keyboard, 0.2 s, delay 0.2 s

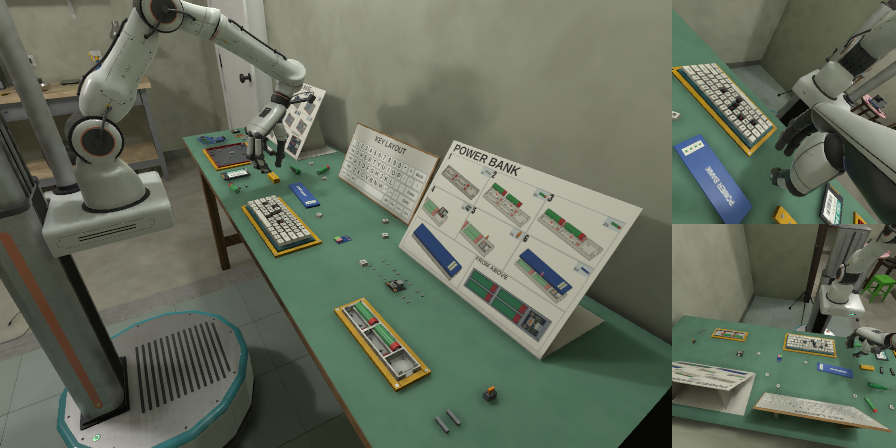R -230 449 1182, 1 100 0, -72 1 -69, 32, tips 21 40 177, 34 93 178, 9 93 178, -14 57 94, -30 55 85. Base. Camera 557, -2 50 86, 100 3 0

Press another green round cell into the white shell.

> a25 w7 e2
